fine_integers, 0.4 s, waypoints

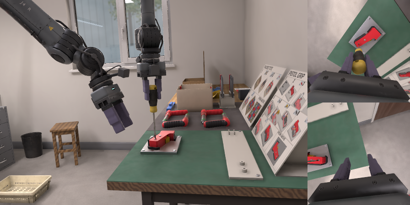R 210 -299 158, 41 7 -91, 17 -99 0, 52. L 201 -80 208, 0 -1 -100, 71 70 -1, 33. Base. Camera 633 -926 350, -45 88 -17, 90 44 -6
21005,-29949,15757,-30232,-2593,-6673,5218,20126,-8019,20769,-12108,-28982,99,3328,0,0,0

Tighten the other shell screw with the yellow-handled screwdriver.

21016,-29945,15771,-30248,-2566,-6649,5218,20209,-7958,20665,-23312,-21055,-32,37,-3,-5,3
